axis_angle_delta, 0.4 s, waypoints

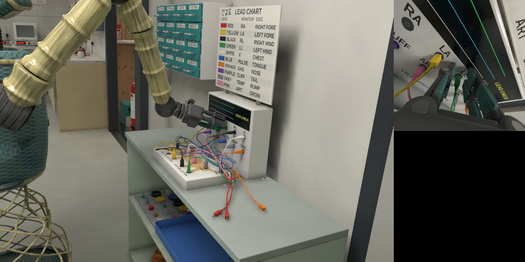R 823 -301 941, 91 -28 -30, -3 -78 62, 27. Base. Camera 55 -1498 1328, 47 84 -29, 88 -48 4

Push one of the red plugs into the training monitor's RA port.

position: -6.2 -1.1 2.0; rotation: 0.55 -0.10 -0.83 6.4
base: 0.0 0.0 0.0
